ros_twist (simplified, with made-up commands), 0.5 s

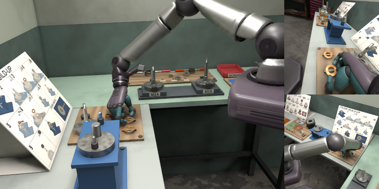R 512 128 3, -36 -4 -93, -10 99 0, 22, tips 17 21 106, 17 72 108, 6 44 67, -10 40 60, -21 39 54. Base. Camera -17 837 491, 50 -77 -40, -84 -53 -4

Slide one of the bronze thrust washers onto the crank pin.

twist: {linear: {x: -0.002, y: 0.003, z: 0.043}, angular: {x: 0.00, y: 0.00, z: 0.00}}
gripper: {position: 0.007}
thumb: {thumb_x: 0.000, thumb_y: 0.000, thumb_z: 0.000}
index: {index_x: 0.000, index_y: 0.000, index_z: 0.000}
middle: {middle_x: 0.000, middle_y: 0.001, middle_z: -0.003}
ring: {ring_x: -0.002, ring_y: 0.002, ring_z: -0.003}
little: {little_x: 0.000, little_y: 0.002, little_z: -0.003}
cmd_vel: {linear: {x: 0.000, y: 0.000}, angular: {z: 0.000}}
